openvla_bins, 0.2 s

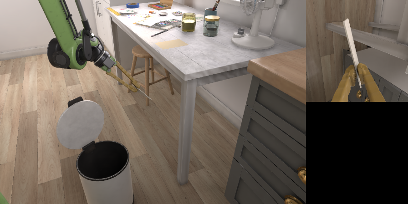R -73 -61 945, 69 59 43, 60 -79 11, 1. Camera 1171, -2 -83 -55

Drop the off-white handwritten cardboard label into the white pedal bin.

116 150 137 110 108 139 1
